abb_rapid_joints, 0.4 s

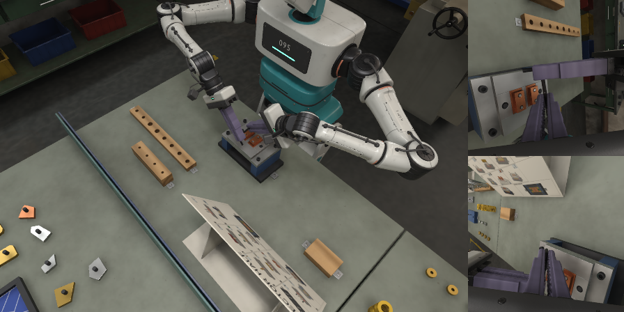R joints 91 32 -87 109 102 -52 -106, 408 74 164, 0 67 -74, 1 -74 -67, 6. L joints 71 65 -66 127 113 -59 -122, 354 75 171, -1 -74 -67, 4 -67 74, 6. Torso joints 358. Base. Camera 869 543 983, -39 -42 -82, -74 67 1
T_ROB_R: MoveAbsJ [90.8,32.0,-86.9,109.5,102.3,-51.8,-106.1], vmax, fine, tool0;
T_ROB_R: g_MoveTo 5.5;
T_ROB_L: MoveAbsJ [71.1,64.7,-66.0,127.1,113.3,-59.1,-122.4], vmax, fine, tool0;
T_ROB_L: g_MoveTo 6.0;
Set_torso [358.4];
Set_base [0.0,0.0,0.0];

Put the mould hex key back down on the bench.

T_ROB_R: MoveAbsJ [90.8,32.0,-86.9,109.6,102.2,-51.8,-106.0], vmax, fine, tool0;
T_ROB_R: g_MoveTo 25.5;
T_ROB_L: MoveAbsJ [71.1,64.7,-66.0,127.1,113.4,-59.1,-122.3], vmax, fine, tool0;
T_ROB_L: g_MoveTo 0.0;
Set_base [0.0,-0.1,0.0];
